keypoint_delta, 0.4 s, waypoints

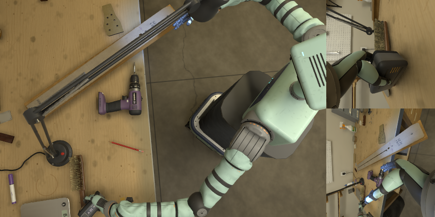R 75 792 449, -69 -3 -72, -43 82 37, 81, tips 13 -10 103, 18 89 104, 3 90 105. L -298 1041 -261, -52 75 -41, 75 16 -65, 47, tips 12 -11 105, 18 -70 106, 3 -71 105. Camera 1999, 1 99 16, 100 -1 0

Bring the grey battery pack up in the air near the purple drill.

R499500499t500500500i500500500 L500496501490498509512503490t504462488i499523495m500511498
